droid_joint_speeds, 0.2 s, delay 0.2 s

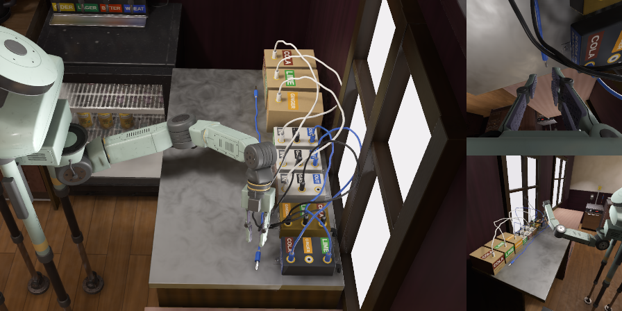R joints -19 97 65 71 75 94 -128, 793 -263 99, -1 -46 -89, 95 -29 14, 27. Torso joints 608. Base. Camera 693 -1164 1433, 2 67 -74, 100 0 3

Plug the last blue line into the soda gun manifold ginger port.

[-0.01, -0.02, -0.01, 0.00, -0.01, -0.02, 0.02, 0.78, 0.000, 0.000, 0.000, 0.00]
